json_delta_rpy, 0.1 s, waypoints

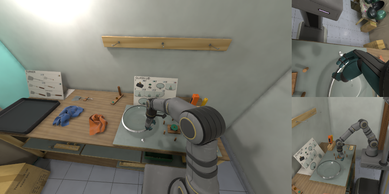R 406 160 134, 35 -34 -87, -63 60 -49, 25, tips 13 20 105, 20 58 105, 5 58 105. Base. Camera 23 168 748, 74 8 -67, 11 -99 0

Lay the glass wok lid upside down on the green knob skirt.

{"arm": {"position": {"x": -9.0, "y": 31.5, "z": 0.0}, "rotation": {"roll": -2.5, "pitch": -2.5, "yaw": 11.6}, "grip": 0.30, "thumb": {"thumb_x": 0.2, "thumb_y": 0.0, "thumb_z": 0.0}, "index": {"index_x": 0.0, "index_y": 0.3, "index_z": 0.0}, "middle": {"middle_x": 0.0, "middle_y": -0.9, "middle_z": 0.1}}, "base": {"forward": 0.8, "left": -0.5, "turn_left": 0.0}}
